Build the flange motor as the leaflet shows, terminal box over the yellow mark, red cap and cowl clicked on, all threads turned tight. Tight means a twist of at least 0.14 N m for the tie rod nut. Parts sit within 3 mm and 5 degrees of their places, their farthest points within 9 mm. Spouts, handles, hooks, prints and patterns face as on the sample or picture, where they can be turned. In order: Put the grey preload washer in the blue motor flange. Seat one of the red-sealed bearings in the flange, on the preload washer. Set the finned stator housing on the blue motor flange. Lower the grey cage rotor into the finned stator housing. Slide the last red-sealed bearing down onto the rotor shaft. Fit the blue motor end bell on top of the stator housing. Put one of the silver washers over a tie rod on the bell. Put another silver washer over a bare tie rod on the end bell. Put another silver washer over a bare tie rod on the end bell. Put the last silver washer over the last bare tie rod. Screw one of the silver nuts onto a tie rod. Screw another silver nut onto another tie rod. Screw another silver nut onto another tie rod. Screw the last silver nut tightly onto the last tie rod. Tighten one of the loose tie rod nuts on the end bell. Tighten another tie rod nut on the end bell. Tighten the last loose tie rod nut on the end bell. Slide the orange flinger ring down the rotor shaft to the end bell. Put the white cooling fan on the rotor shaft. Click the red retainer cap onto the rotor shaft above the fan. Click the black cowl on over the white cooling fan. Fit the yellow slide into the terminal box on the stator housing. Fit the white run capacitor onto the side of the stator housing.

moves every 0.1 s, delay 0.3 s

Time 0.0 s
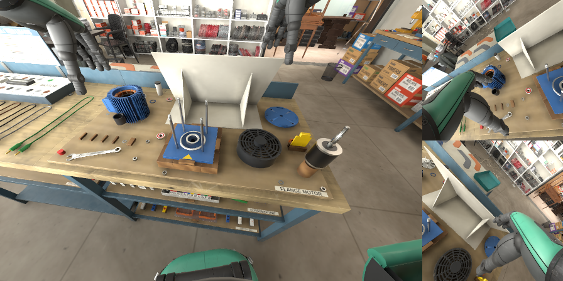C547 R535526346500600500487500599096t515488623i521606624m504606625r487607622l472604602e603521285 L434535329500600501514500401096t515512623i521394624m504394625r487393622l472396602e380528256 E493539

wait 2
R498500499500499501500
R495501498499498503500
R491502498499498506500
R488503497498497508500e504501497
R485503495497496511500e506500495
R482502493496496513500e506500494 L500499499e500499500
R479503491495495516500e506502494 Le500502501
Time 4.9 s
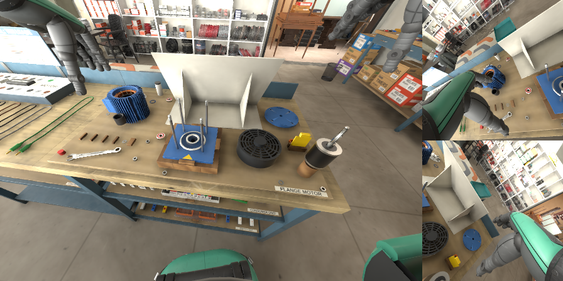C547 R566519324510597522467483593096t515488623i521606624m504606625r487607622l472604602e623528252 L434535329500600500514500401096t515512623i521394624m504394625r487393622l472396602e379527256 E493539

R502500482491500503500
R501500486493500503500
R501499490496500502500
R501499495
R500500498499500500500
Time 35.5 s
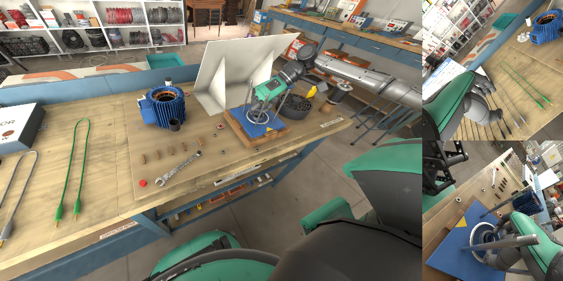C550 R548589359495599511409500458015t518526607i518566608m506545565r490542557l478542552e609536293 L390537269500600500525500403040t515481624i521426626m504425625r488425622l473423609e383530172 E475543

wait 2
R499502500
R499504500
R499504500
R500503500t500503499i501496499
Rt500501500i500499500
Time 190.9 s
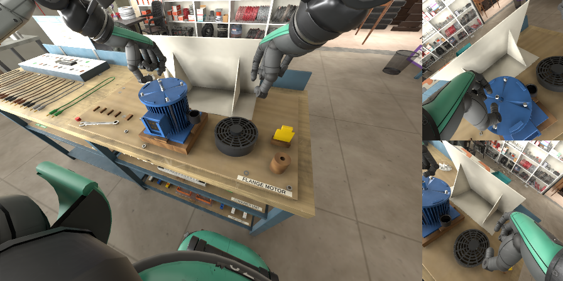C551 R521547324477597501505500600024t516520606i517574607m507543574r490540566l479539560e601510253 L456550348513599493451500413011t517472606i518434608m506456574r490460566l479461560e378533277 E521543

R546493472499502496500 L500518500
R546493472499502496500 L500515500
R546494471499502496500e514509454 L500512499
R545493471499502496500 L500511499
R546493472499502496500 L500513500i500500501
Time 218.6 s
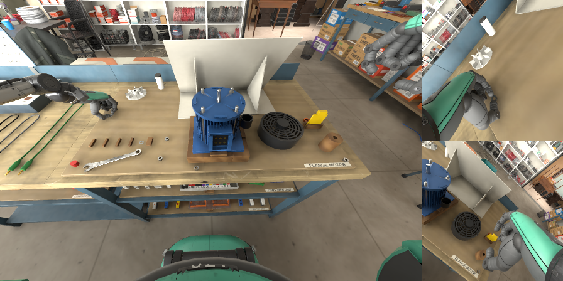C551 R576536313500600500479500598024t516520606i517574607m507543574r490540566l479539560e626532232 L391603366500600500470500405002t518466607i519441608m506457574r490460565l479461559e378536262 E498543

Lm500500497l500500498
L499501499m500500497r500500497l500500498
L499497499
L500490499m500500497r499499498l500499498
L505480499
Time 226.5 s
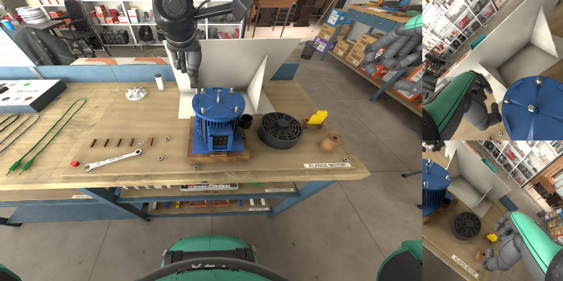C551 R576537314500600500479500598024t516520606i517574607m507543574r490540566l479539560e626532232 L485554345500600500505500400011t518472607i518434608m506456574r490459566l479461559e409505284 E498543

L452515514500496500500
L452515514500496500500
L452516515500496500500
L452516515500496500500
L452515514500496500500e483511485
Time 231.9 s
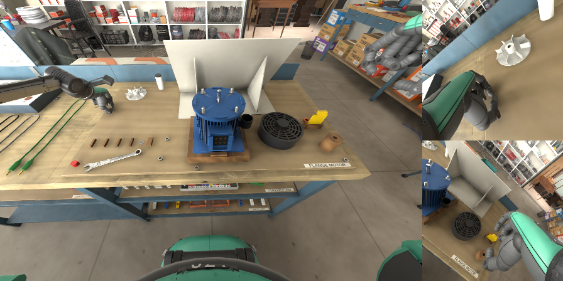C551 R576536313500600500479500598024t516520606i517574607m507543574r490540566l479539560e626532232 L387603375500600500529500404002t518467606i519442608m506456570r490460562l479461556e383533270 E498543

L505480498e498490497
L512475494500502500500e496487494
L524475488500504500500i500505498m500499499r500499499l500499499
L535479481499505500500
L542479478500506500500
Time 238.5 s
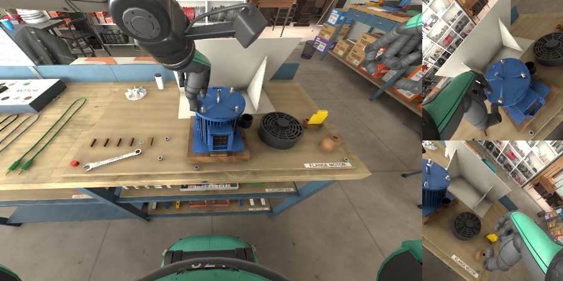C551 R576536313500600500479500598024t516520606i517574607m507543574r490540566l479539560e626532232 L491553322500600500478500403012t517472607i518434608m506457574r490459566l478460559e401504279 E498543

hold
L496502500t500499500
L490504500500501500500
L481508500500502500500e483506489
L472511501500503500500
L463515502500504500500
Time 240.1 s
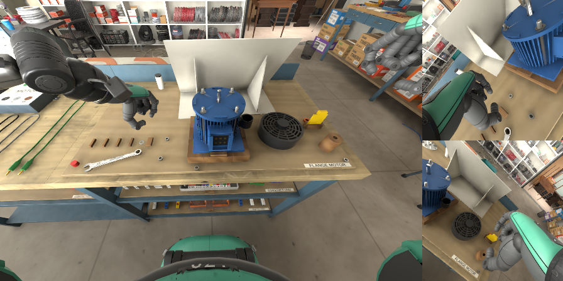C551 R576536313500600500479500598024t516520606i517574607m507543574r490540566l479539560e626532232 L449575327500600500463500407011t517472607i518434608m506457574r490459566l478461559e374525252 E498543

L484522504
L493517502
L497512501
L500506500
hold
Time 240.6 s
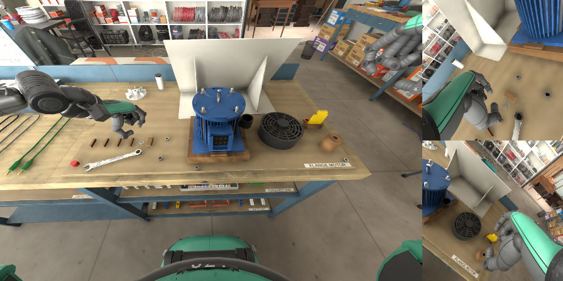C551 R576536313500600500479500598024t516520606i517574607m507543574r490540566l479539560e626532232 L435588330500600500458500409011t517472607i518434608m506457574r490459566l478461559e371531243 E498543

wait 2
L500500500
hold
L499504500
L498508500
L497516500
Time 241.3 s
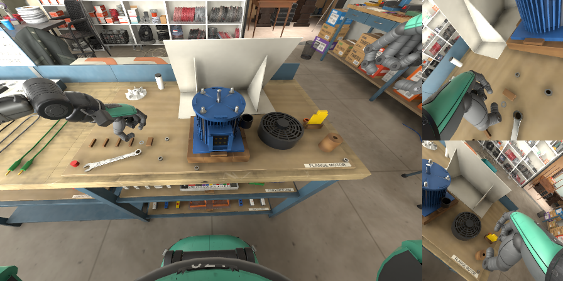C551 R576536313500600500479500598024t516520606i517574607m507543574r490540566l479539560e626532232 L435591330500600500458500409011t517472607i518434608m506457574r490459566l478461559e371532243 E498543

L496522500
L497522500
L498519500
L500513500
L500509500
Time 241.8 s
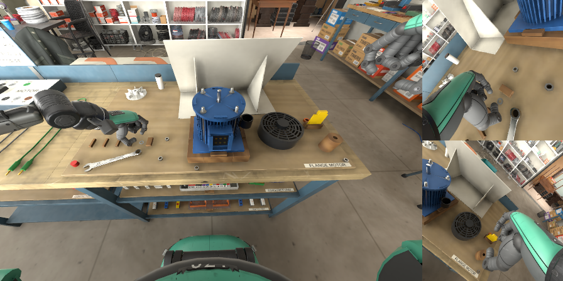C551 R576536313500600500479500598024t516520606i517574607m507543574r490540566l479539560e626532232 L434598330500600500458500409011t517472607i518434608m506457574r490459566l478461559e371533243 E498543

L500505500
hold
hold
L501500499
L502499498i499500501
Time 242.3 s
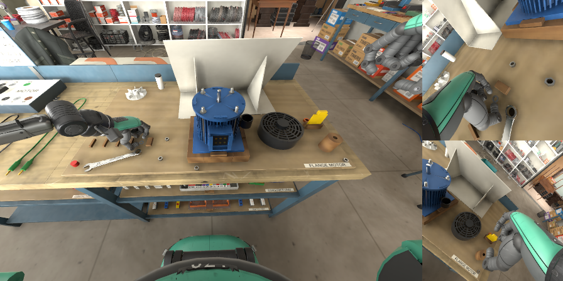C551 R576536313500600500479500598024t516520606i517574607m507543574r490540566l479539560e626532232 L434603331500600500458500409011t517472607i518435607m506457574r490459566l478461559e371535244 E498543

hold
L501501499
hold
Lt500495500i500505500
hold
Li501505500
Li501505500
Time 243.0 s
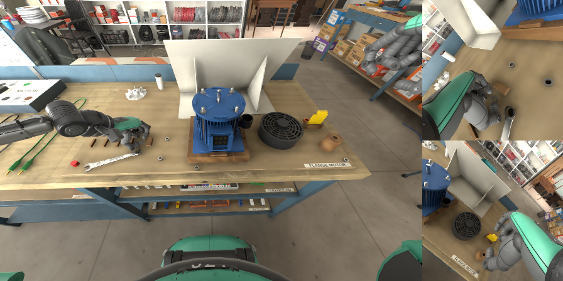C551 R576536313500600500479500598024t516520606i517574607m507543574r490540566l479539560e626532232 L434603330500600500458500409010t517471607i517435608m506457574r490459566l478461559e371535244 E498543

Lt500499500i501505500
Lt500499500i500505500
Lt500497500i500505500
Lt500500499i500502499l501500500
L499502499t501497497i501503497m500500497r500500497l501500498
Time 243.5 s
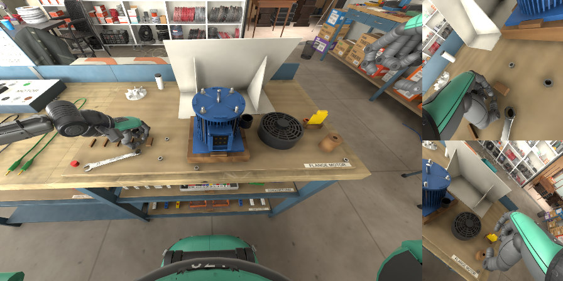C551 R576536313500600500479500598024t516520606i517574607m507543574r490540566l479539560e626532232 L434603330500600500458500409002t517466607i519441608m506457574r490459566l478461559e371534244 E498543

hold
Lt501496498i501505498m500500497r500500497l501500497
Lm500500497r500500497
Lm500500497l500500498
Lt500496498m500500497r500500497l500500498
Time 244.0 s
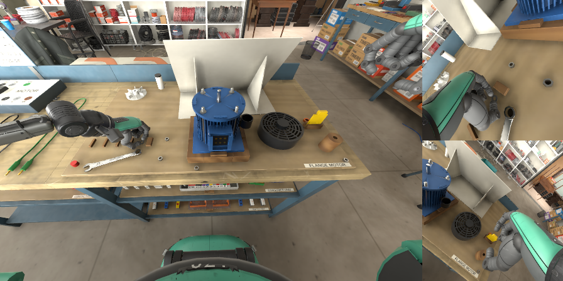C551 R576536313500600500479500598024t516520606i517574607m507543574r490540566l479539560e626532232 L434603330500600500458500409002t518466606i519441607m506457572r490460564l479461558e371535244 E498543

hold
L499498499m500500497r499499498l500499498
L499493499
L501485500e500494500
L504478500m500499499r500499499l500499499
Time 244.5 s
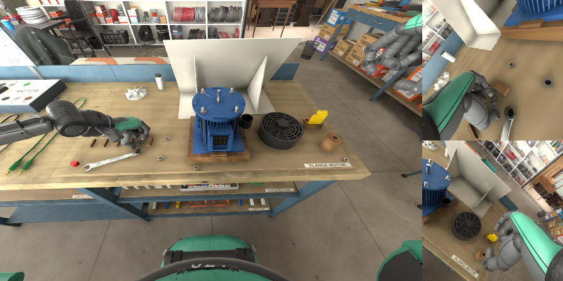C551 R576536313500600500479500598024t516520606i517574607m507543574r490540566l479539560e626532232 L434603330500600500458500409002t518466606i519442608m506457567r491460560l479461554e371534244 E498543

L510472499500498500500t500497499i501504498m500499500
L518470497500494500500t500498499i500503499m500500501r500499500l500500501
L526466495500491501500m500500502r500500502
L532461495500489501500m500500502
L535458494500488500500m500500502l501500501
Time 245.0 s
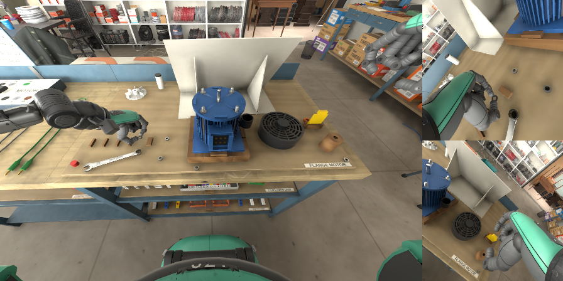C551 R576536313500600500479500598024t516520606i517574607m507543574r490540566l479539560e626532232 L436595330500600500459500409002t518466606i519442608m506456565r490458558l478459552e371532244 E498543

L536457494500488500500t500497499e514477529
L537458494500488500500i501504498e519471531
L538459494500488500500t500496498m500500499r500500499l500500499
L539463494499487500500i501505497m500500498
L543463495499486500500t500495498r500499498
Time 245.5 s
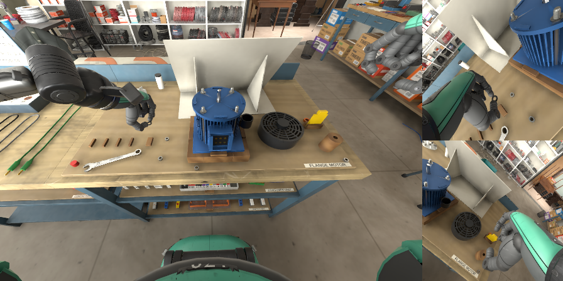C551 R576537314500600500479500598024t516520606i517574607m507543574r490540566l479539560e626532232 L452575327500600500478500402002t518467606i518442608m506456567r490458560l479459554e375525255 E498543

L547470495500487500500m500499498l500500499
L550476495500487500500t500496498e550468533
L552483496500488500500e555472530
L555489497500488500500e560476527
L554495497500489500500e560484523
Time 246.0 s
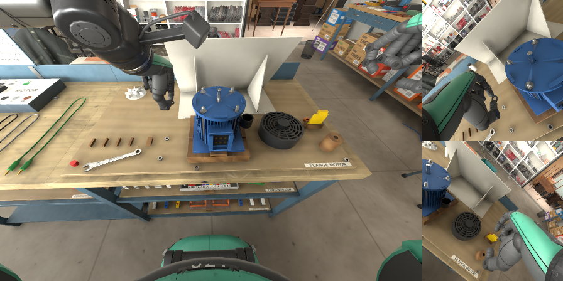C551 R576536313500600500479500598024t516520606i517574607m507543574r490540566l479539560e626532232 L474555324500600500502500400002t517467607i518442608m506456565r490458558l478459553e392508273 E498543

L549497497500490500500e557487516
L540500497500491500500
L529501499501493500500
L517506499
L507509500500499499500i501504498
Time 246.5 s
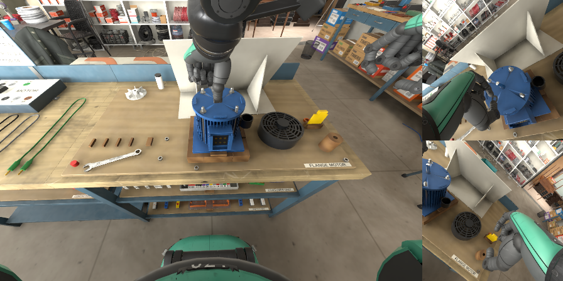C551 R576536313500600500479500598024t516520606i517574607m507543574r490540566l479539560e626532232 L502550322500600500523500403003t517467607i518442608m506455565r490457558l478459553e422497286 E498543

L501509500t500497499i501503499m500501501
Lm500501502r500501501l501500501
Li500503498m500501502r500501502
Lm500500502l501500502
hold
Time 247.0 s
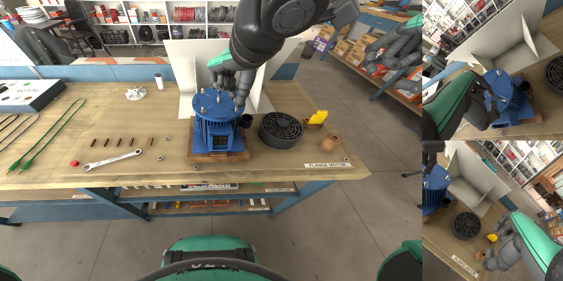C551 R576536313500600500479500598024t516520606i517574607m507543574r490540566l479539560e626532232 L511553322500600500529500404003t517467607i519442608m506455565r490457558l478459553e433497288 E498543

L502501500
L504504501
L505507502
L505508501
L503506501
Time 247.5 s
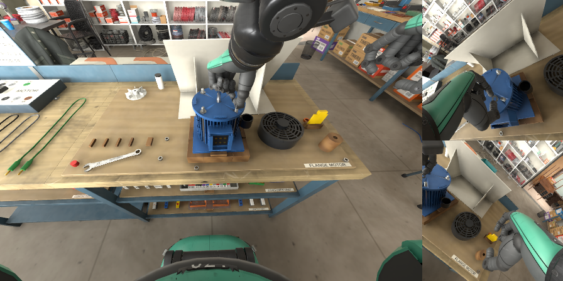C551 R576536313500600500479500598024t516520606i517574607m507543574r490540566l479539560e626532232 L511553322500600500529500404002t517467607i518442608m506456567r490458560l479459555e433497289 E498543

hold
hold
hold
hold
L500502499
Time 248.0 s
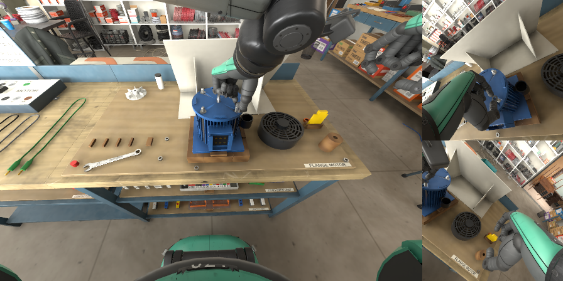C551 R576536313500600500479500598024t516520606i517574607m507543574r490540566l479539560e626532232 L513556323500600500529500404002t517467607i518442608m506456567r490458560l479459555e435499290 E498543

L499504499
L499506500
L499506500
L500507500
L500507500
hold
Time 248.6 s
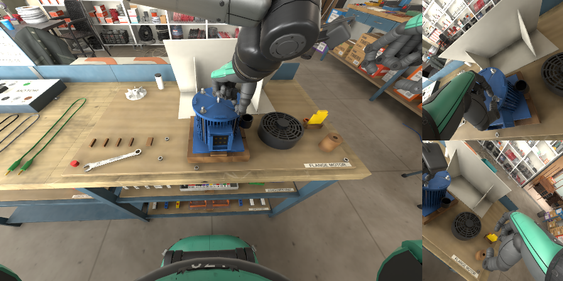C551 R576536313500600500479500598024t516520606i517574607m507543574r490540566l479539560e626532232 L512558323500600500529500404002t517467607i518442608m506456567r490458560l479459555e435499290 E498543

L500501499
hold
hold
Li500502499
Lt500499500i500501500
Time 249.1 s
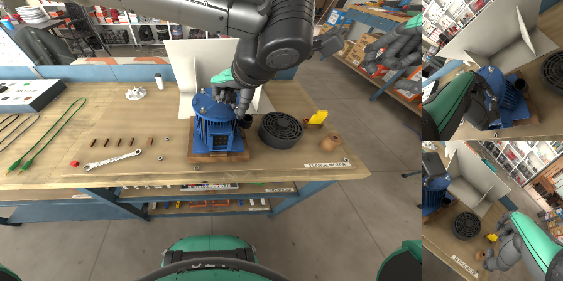C551 R576536313500600500479500598024t516520606i517574607m507543574r490540566l479539560e626532232 L512560323500600500529500404002t517467607i518442608m506456567r490458560l479459555e435500291 E498543

Lt500501500i500499500
Lt500502500
Lt500503500i500498500
Lt500506500i499492500m500500502r500500502l500500502
Lt500504500i499493500r500502503
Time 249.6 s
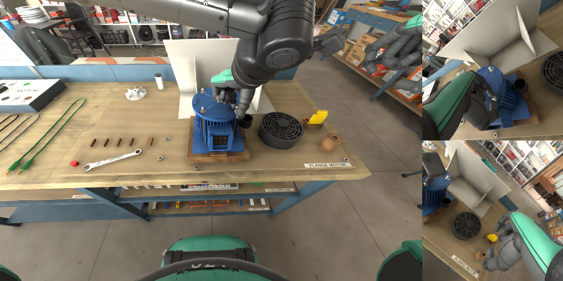C551 R576536313500600500479500598024t516520606i517574607m507543574r490540566l479539560e626532232 L512560322500600500529500404003t517467607i518442608m506456567r490458560l479459555e435500291 E498543

Lm500500505r500501504
L500499500m500500505r500501503l500500502
L500496500
L500492500r500500502
L500485500l500501501
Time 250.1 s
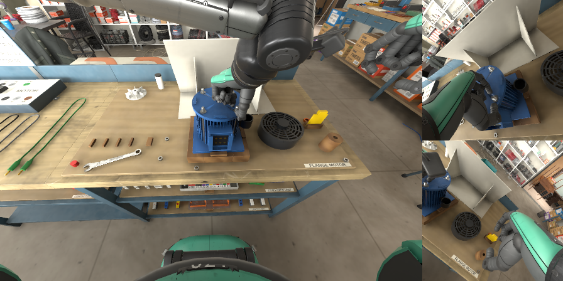C551 R576536313500600500479500598024t516520606i517574607m507543574r490540566l479539560e626532232 L512560322500600500529500404012t517472607i517434608m506456571r490460564l479459557e435500291 E498543

L499480500e500491495
L499482500e500491495
L500488500l500501501
L500494500
hold
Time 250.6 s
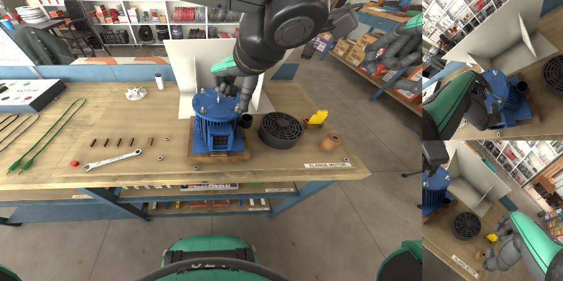C551 R576536313500600500479500598024t516520606i517574607m507543574r490540566l479539560e626532232 L512554323500600500529500404012t517472607i517434608m506456574r490460566l478460559e434498289 E498543

Ll501500500
hold
Lt500499499
L496498500i500501500
L490496500500502500500
L481493501500504500500
L472490502500505500500
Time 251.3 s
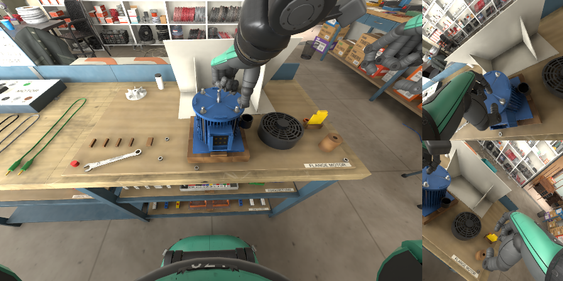C551 R576536313500600500479500598024t516520606i517574607m507543574r490540566l479539560e626532232 L512552323500600500529500404012t517472607i517434608m506456574r490460566l479461559e434497289 E498543

L462489503500507500500
L455492504500510500500e449506484
L451501505500511500500e446511480
L451510506500512500500e447519479
L455522507499512500500e451524479
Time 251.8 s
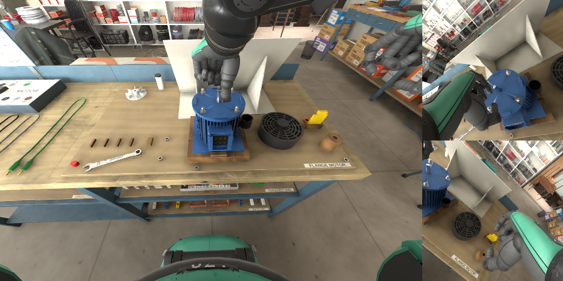C551 R576536313500600500479500598024t516520606i517574607m507543574r490540566l479539560e626532232 L501548323500600500522500402011t517472606i517435608m506456574r490460566l479461559e421498286 E498543

L460531508499511500500
L467538508500510500500
L471541509500510500500
L473543509500510500500
L473543509501509500500
